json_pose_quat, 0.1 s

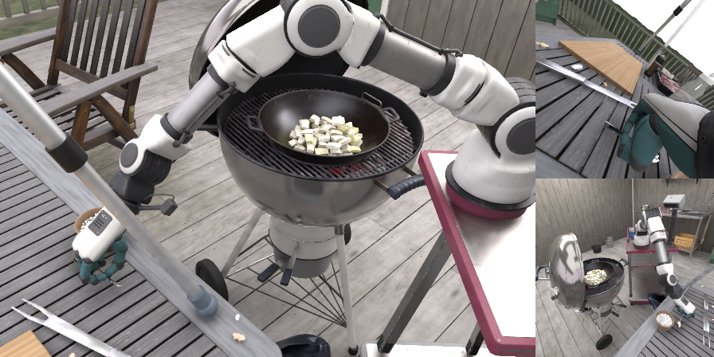R 1011 78 759, 4 4 -100, 69 72 5, 0, tips 18 37 106, 19 51 106, 6 44 65, -10 42 57. Camera 738 741 1508, -2 -80 -60, -100 -1 5
{"arm": {"position": [1.011, 0.078, 0.759], "rotation": [0.011, 0.372, 0.928, 0.024], "gripper": 0.000, "thumb": [0.018, 0.037, 0.106], "index": [0.019, 0.051, 0.106], "middle": [0.006, 0.044, 0.065], "ring": [-0.010, 0.042, 0.057]}}

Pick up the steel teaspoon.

{"arm": {"position": [1.011, 0.079, 0.779], "rotation": [0.010, 0.376, 0.926, 0.024], "thumb": [0.018, 0.039, 0.104], "index": [0.019, 0.051, 0.107], "middle": [0.006, 0.044, 0.068], "ring": [-0.010, 0.042, 0.059]}}
